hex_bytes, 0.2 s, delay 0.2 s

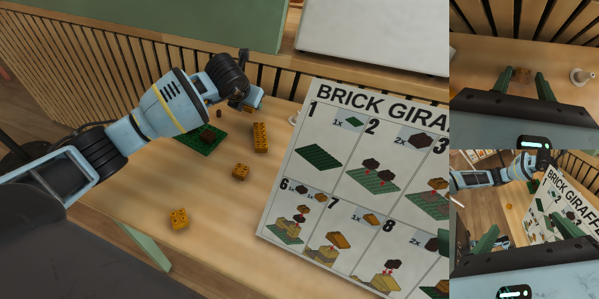R 204 161 93, -64 57 51, 63 1 78, 110. L 78 408 531, 36 75 55, 84 0 -55, 48. Base. Camera 436, 0 76 65, 100 0 0

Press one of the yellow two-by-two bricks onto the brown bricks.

8008008008008008000007EE80781E8008008008F8800800800
